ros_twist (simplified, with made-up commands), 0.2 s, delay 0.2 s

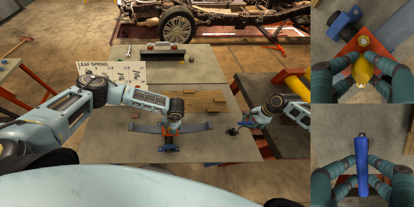R 483 -446 162, 1 0 -100, 98 20 0, 11, tips 19 -14 130, 19 13 131, -19 15 130, -19 -13 130. L 371 -20 154, 2 0 -100, -54 -84 -1, 5, tips 20 10 129, 19 -12 129, -19 -10 129, -19 11 129. Base. Head 12 57. Camera 122 11 774, 53 11 -84, 20 -98 0

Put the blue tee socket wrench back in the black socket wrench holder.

right_twist: {linear: {x: 0.002, y: -0.001, z: -0.023}, angular: {x: 0.00, y: 0.00, z: 0.00}}
right_gripper: {position: 0.000}
right_thumb: {thumb_x: 0.000, thumb_y: 0.000, thumb_z: 0.000}
right_index: {index_x: 0.000, index_y: 0.000, index_z: 0.000}
right_middle: {middle_x: 0.000, middle_y: 0.000, middle_z: 0.000}
right_ring: {ring_x: 0.000, ring_y: 0.000, ring_z: 0.000}
left_twist: {linear: {x: 0.000, y: 0.000, z: 0.000}, angular: {x: 0.00, y: 0.00, z: 0.00}}
left_gripper: {position: 0.000}
left_thumb: {thumb_x: 0.000, thumb_y: 0.000, thumb_z: 0.000}
left_index: {index_x: 0.000, index_y: 0.000, index_z: 0.000}
left_middle: {middle_x: 0.000, middle_y: 0.000, middle_z: 0.000}
left_ring: {ring_x: 0.000, ring_y: 0.000, ring_z: 0.000}
cmd_vel: {linear: {x: 0.000, y: 0.000}, angular: {z: 0.00}}
head: {pan: 0.00, tilt: 0.00}
